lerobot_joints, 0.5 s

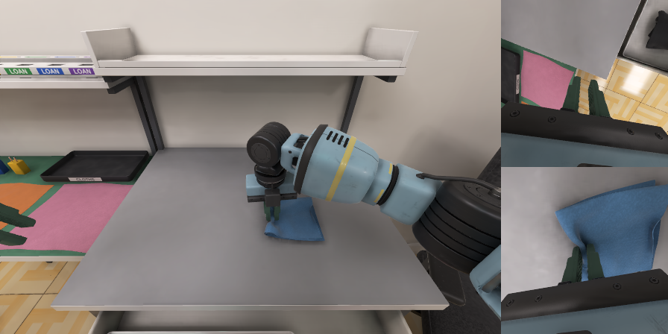R joints 118 11 -82 72 78 -98 59, 598 -56 134, 1 -9 -100, 1 -100 9, 10. L joints 134 79 -71 132 96 -93 -33, 428 334 297, 34 -8 -94, -94 -7 -33, 15. Torso joints 267. Base. Head 0 36. Camera 243 0 542, 81 0 -59, 0 -100 0
{"right_j1.pos": 118.0, "right_j2.pos": 11.2, "right_j3.pos": -81.5, "right_j4.pos": 71.8, "right_j5.pos": 77.8, "right_j6.pos": -98.5, "right_j7.pos": 58.8, "right_grip.pos": 9, "left_j1.pos": 133.7, "left_j2.pos": 79.2, "left_j3.pos": -71.0, "left_j4.pos": 131.9, "left_j5.pos": 96.2, "left_j6.pos": -93.5, "left_j7.pos": -33.3, "left_grip.pos": 14, "t1.pos": 267.0, "forward.pos": 0.0, "left.pos": 0.0, "turn_left.pos": 0.0, "pan.pos": -0.1, "tilt.pos": 35.9}

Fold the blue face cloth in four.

{"right_j1.pos": 117.6, "right_j2.pos": 12.1, "right_j3.pos": -81.5, "right_j4.pos": 72.1, "right_j5.pos": 77.9, "right_j6.pos": -98.4, "right_j7.pos": 58.3, "right_grip.pos": 5, "left_j1.pos": 133.7, "left_j2.pos": 79.1, "left_j3.pos": -71.0, "left_j4.pos": 131.8, "left_j5.pos": 96.2, "left_j6.pos": -93.5, "left_j7.pos": -33.3, "left_grip.pos": 14, "t1.pos": 266.9, "forward.pos": 0.0, "left.pos": 0.0, "turn_left.pos": 0.0, "pan.pos": -0.1, "tilt.pos": 36.1}
